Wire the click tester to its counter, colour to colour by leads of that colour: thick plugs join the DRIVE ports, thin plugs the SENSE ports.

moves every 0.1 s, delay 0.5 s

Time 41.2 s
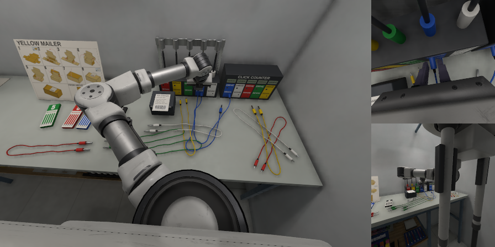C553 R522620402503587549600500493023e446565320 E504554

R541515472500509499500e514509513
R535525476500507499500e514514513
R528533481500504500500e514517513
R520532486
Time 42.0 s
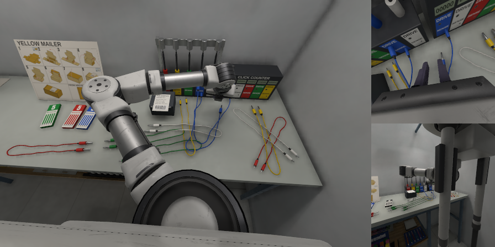C553 R549625379513587548596500472023e453566325 E504554

hold
R500500500
hold
hold
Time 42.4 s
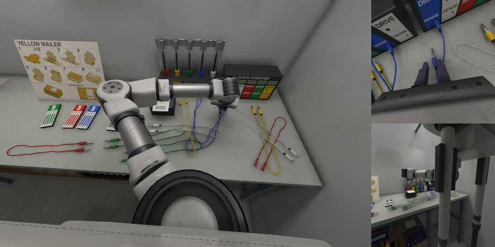C553 R551630377513587548596501472023e455570327 E504554

hold
R499507502
R498515504500501500500
R498520504
R498521503
R500517501
R500512500
hold
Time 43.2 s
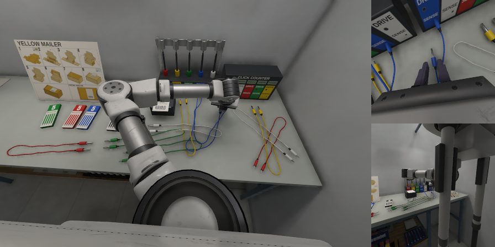C553 R551633378514587548596501472023e455571327 E504554

R500502500
R500501500500500500477
hold
hold
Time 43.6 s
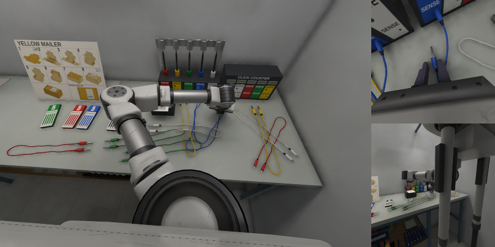C553 R551640378514587548596501471023e456575327 E504554

hold
hold
hold
hold
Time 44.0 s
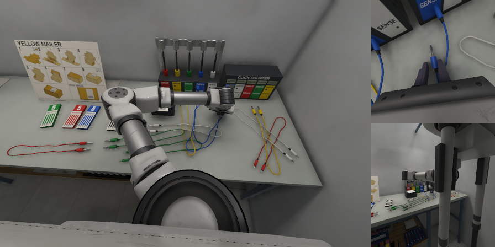C553 R551641378514586548596501472023e456575328 E504554

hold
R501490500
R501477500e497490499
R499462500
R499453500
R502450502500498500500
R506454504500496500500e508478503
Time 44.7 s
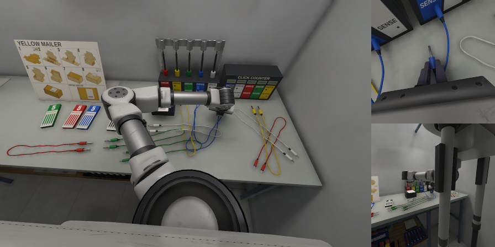C553 R551641378514587548596501472014e456574327 E504554

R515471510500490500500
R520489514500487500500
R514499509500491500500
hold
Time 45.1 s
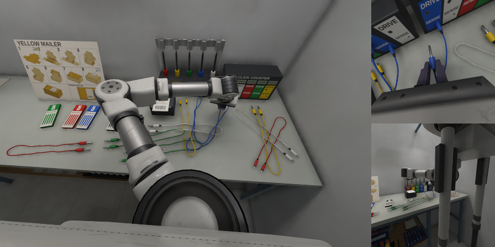C553 R551621379514587548596500473011e455564327 E504554

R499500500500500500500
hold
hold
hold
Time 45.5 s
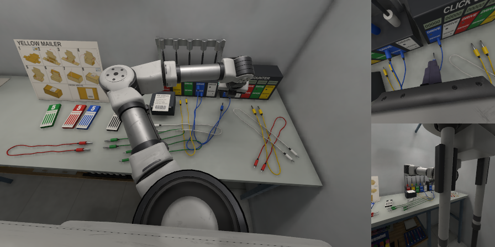C553 R557612382507587549599500486000e465560332 E504554

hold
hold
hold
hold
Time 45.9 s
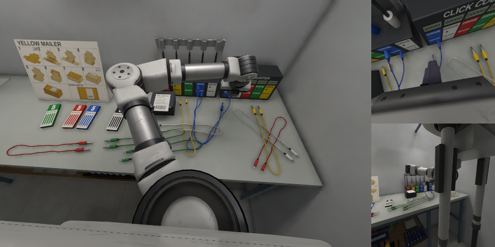C553 R557613383507587549599500487000e465560332 E504554

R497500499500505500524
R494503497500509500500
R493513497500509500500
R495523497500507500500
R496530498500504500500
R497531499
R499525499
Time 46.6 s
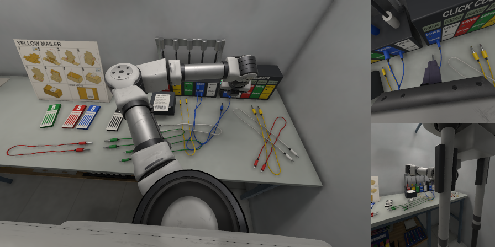C553 R556613382510587549598500480000e462560330 E504554

R499516500
R500508500
R499503500
R500501500
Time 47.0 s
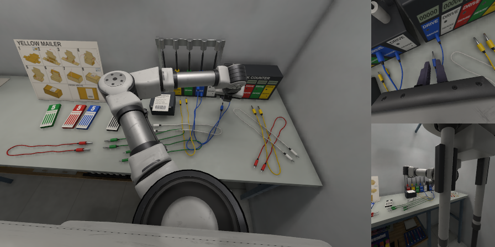C553 R554623381513587548596500473024e459566329 E504554

R500501500
hold
hold
hold
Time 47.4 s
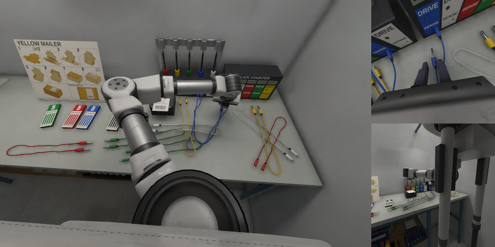C553 R554630381513587548596500473024e459569329 E504554

R500508502500501500500
R501516503
R501520503e500515501
R501520501
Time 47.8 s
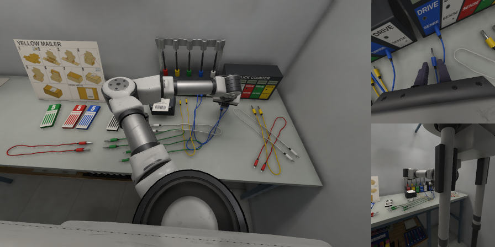C553 R554630381513587548596500473024e459569329 E504554

R500517500
R500512500
R500507500
hold
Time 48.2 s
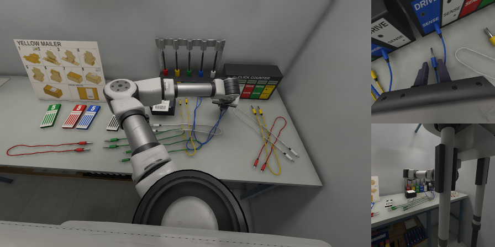C553 R554635382513587548596500473024e459572330 E504554

hold
R500502500499500499476
hold
hold
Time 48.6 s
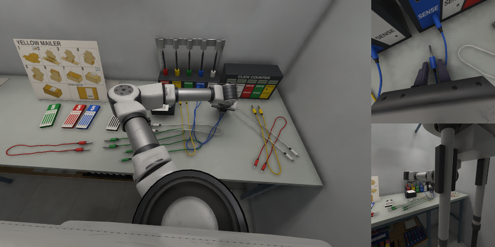C553 R554640382513587548596501472024e459575330 E504554

R502502500500501500500
hold
hold
hold
hold
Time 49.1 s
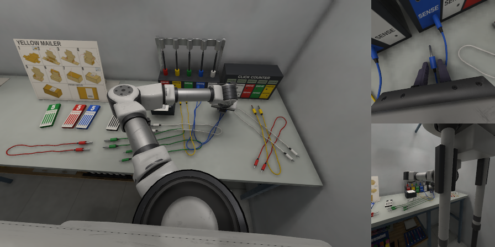C553 R553640383514587548596500473014e459575330 E504554

R501490500
R501477500
R500462500
R499452500
R500450500500499500500e500474498
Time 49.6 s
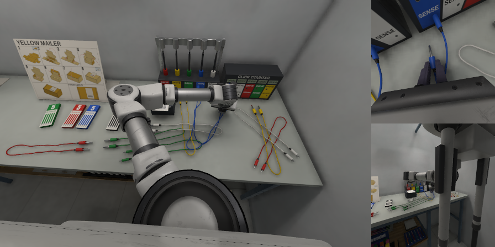C553 R554640383513587548596501472014e459575330 E504554

R503455501500496500500e505479501
R509471503500490500500
R515490506500485500500
R514510510500487501500
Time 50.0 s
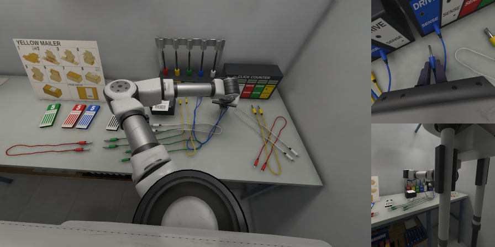C553 R554628382514587548596500472013e458566329 E504554

R509522514500491501500
R504523513
R502518509
R501511505
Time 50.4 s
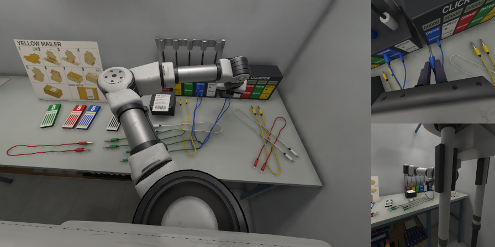C553 R557613383509587549598499482013e465560332 E504554

R500505503
R500502501
hold
hold
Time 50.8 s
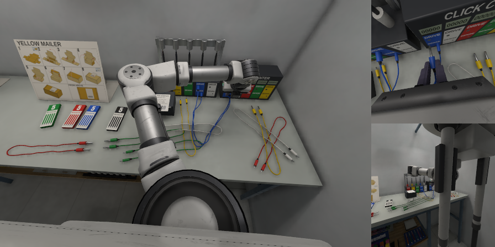C553 R560622388503587550600500493013e471563335 E504554

hold
hold
hold
hold
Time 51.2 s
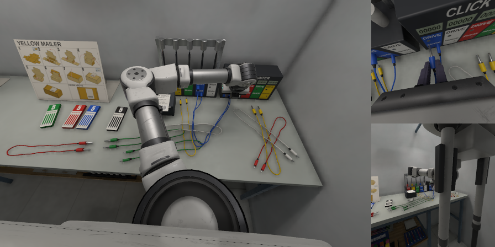C553 R560623389503587550600500493013e471564335 E504554

R500500505
R501500510
R501500511
R501500511
R501500512
R501500514
R501500515501500499500
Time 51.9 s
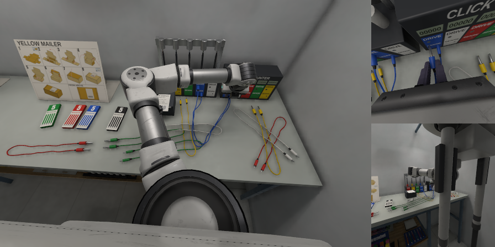C553 R560623391503587550600500493013e472564336 E504554

R501500517502500499500
R501500520504500499500
R501501523505500500500e504507502
R501501516504500500500e502504501
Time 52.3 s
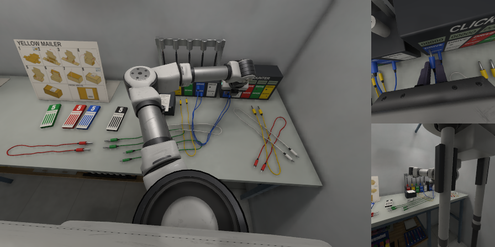C553 R561623396503587549600501493013e474565337 E504554

Re500501500
hold
hold
hold
